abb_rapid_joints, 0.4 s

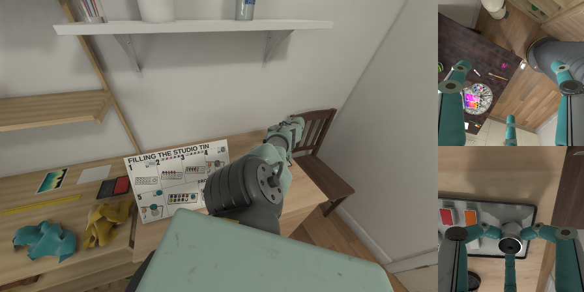R joints 131 118 -146 6 -96 81 -130, -155 -798 23, 1 -3 -100, -100 -2 -1, 34, tips 0 -25 130, 21 13 129, -22 11 130. L joints -11 141 10 101 -68 92 -103, 398 394 464, 0 0 -100, 0 -100 0, 142, tips 0 82 147, 71 -41 147, -71 -41 147. Torso joints 442. Base. Head -74 42. Camera 45 -77 685, 20 -72 -67, -96 -27 0
T_ROB_R: MoveAbsJ [131.4,118.1,-146.3,6.3,-95.9,81.4,-130.4], vmax, fine, tool0;
T_ROB_R: g_MoveTo 33.8;
T_ROB_R: Set_thumb [0.0,-25.1,130.2];
T_ROB_R: Set_index [20.9,12.9,129.1];
T_ROB_R: Set_middle [-22.4,11.1,130.2];
T_ROB_L: MoveAbsJ [-11.2,141.1,9.8,100.8,-68.4,91.8,-102.6], vmax, fine, tool0;
T_ROB_L: g_MoveTo 142.1;
T_ROB_L: Set_thumb [0.0,82.0,146.6];
T_ROB_L: Set_index [71.1,-41.0,146.5];
T_ROB_L: Set_middle [-71.1,-41.0,146.5];
Set_torso [442.2];
Set_base [0.0,0.0,0.0];
Set_head [-74.5,42.0];

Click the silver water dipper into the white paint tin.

T_ROB_R: MoveAbsJ [115.8,122.9,-134.5,26.4,-97.1,79.1,-117.9], vmax, fine, tool0;
T_ROB_R: g_MoveTo 19.7;
T_ROB_R: Set_thumb [0.0,-23.2,130.4];
T_ROB_R: Set_index [17.3,9.9,129.6];
T_ROB_R: Set_middle [-17.0,9.7,129.5];
T_ROB_L: MoveAbsJ [-11.2,141.1,9.8,100.5,-68.3,92.0,-102.8], vmax, fine, tool0;
Set_torso [441.2];
Set_base [0.1,0.0,0.0];
